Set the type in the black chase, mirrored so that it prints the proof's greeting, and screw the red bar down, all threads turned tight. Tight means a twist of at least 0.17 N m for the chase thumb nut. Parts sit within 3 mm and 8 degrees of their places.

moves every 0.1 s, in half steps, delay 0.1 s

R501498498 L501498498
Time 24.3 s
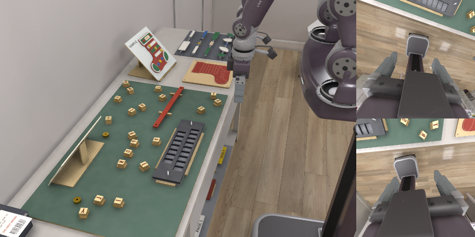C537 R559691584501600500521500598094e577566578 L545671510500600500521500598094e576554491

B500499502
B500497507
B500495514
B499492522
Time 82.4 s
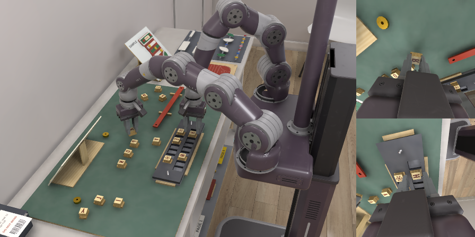C537 R508735543498600497596501471039e541616549 L446736544497600500587503548022e497646509

R471486562501468498500 L558462475500534500500
R460494588503458500500 L583480464500546497500
R452498608503452500500 L601494453498552496500
R449498615503450500500 L611498448497554498500
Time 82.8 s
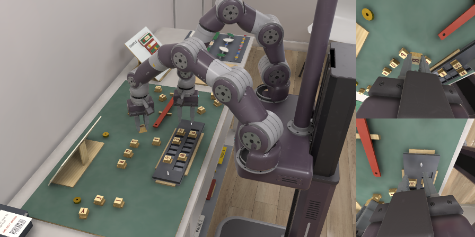C537 R501733558500600497600500497039e540616556 L460729538497600501597502522022e505632505

R448500620504448501500 L614500447498556499500
R448500620504450501500 L606500451498554496500
R445498620504450501500 L585506461498546496500
R445498620503450502500 L558514472497536498500
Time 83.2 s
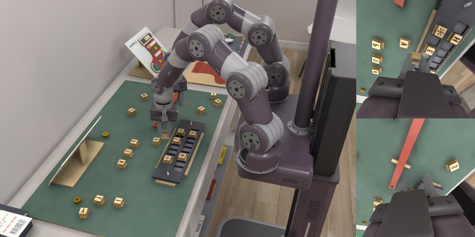C537 R490733584501600497594500534039e533621570 L483730528499600501599501483022e517620499

R447500614503450502500 L534518483497522498500
R451502607506450502500 L517516491
R461504587506456502500 L508512496501502498500
R474506558503468502500
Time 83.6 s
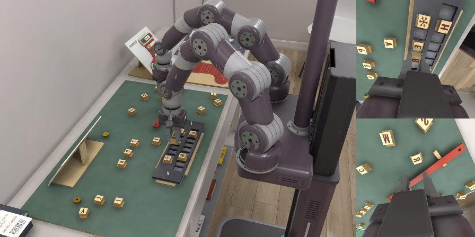C537 R479733608501600499576500565039e528631583 L489733525500600500595500470022e520619499

R484508533502480501500
R493510512
R498508503
R501504498502500501500
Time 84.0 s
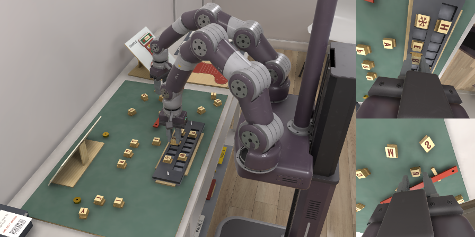C537 R476735614501600499567500574039e525636587 L489734525500600500595500469022e519619499

hold
hold
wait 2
R500504497 L500504497
R500510497 L500510497
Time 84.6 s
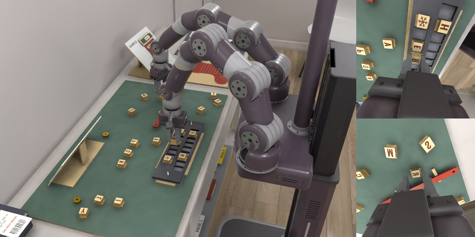C537 R476736614500600500567500574039e525637587 L489734525500600500595500470022e519619499

R501522498 L500520497
R501532498 L501528498
R501528498 L501524498
R501516498 L501514498
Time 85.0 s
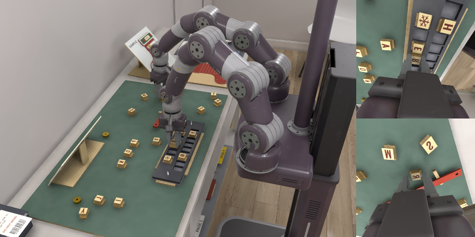C537 R476741614500600500567500574039e524640588 L489738525501600500595500469022e517622500

R501506498
hold
L501500498
hold
R501498498500500500482 L501500498499500502516
